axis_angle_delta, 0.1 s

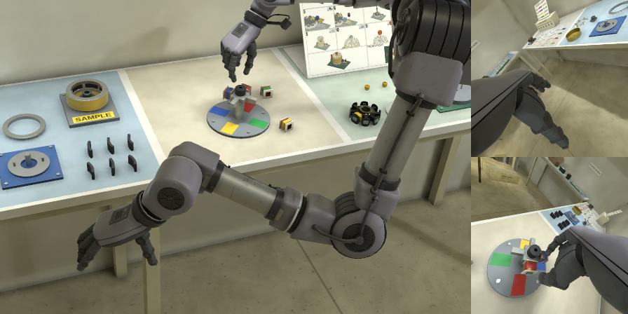R 394 -426 124, 0 -1 -100, 66 75 0, 21, tips 15 22 124, 23 72 125, 5 44 74, -11 40 66, -27 38 59. L 518 346 188, 0 0 -100, -100 0 0, 96, tips 15 12 123, 26 -105 124, 5 -106 125, -16 -106 122, -40 -102 103. Base. Camera 247 1218 1131, 7 -78 -62, -99 -13 5

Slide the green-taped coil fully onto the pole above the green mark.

right position: -3.0 -4.0 -1.3; rotation: 0.00 0.00 -1.00 13.0; gripper: 2.1; thumb: 0.0 0.0 0.0; index: 0.0 0.0 0.0; middle: 0.0 0.0 -0.1; ring: 0.0 0.0 0.0; little: 0.0 0.0 0.0
left position: 0.0 0.0 0.0; rotation: 0.97 -0.11 0.20 0.1
base: 0.0 0.0 0.0
